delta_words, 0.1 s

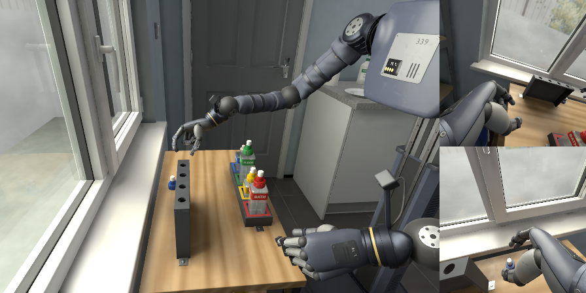R -111 404 792, -27 75 -60, -92 -2 39, 48, tips 15 15 124, 24 78 125, 6 78 125, -10 40 66, -21 39 60. L 153 378 374, -36 57 74, 90 0 44, 16, tips 15 -25 124, 15 -69 125, 6 -43 74, -10 -40 66, -22 -39 60. Camera 556, 2 44 90, 100 -3 0

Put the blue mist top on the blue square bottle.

R left 24 down 38 away 15 tipnear 4 cw 2 tipleft 1 close 1t499500500i500501500m500500500r500500500l500500500 L right 0 close 1t500500500i500501500m500500500r500500500l501500499
